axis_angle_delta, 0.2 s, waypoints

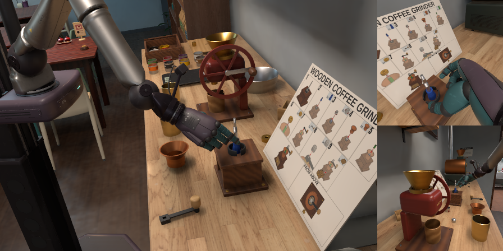R 688 -220 1061, 51 47 -72, 68 -74 0, 38, tips 15 11 124, 15 84 126, 7 44 74, -10 40 66, -21 39 59. Base. Camera 771 -1069 1555, -18 87 -47, 98 14 -12

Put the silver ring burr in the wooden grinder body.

position: -4.4 -0.4 1.6; rotation: 0.38 0.92 -0.10 4.8; gripper: 3.9; thumb: 0.0 -0.1 0.0; index: 0.0 0.1 0.0; middle: 0.0 0.0 0.0; ring: 0.0 0.0 -0.1; little: 0.0 0.0 0.0
base: 0.0 0.0 0.0
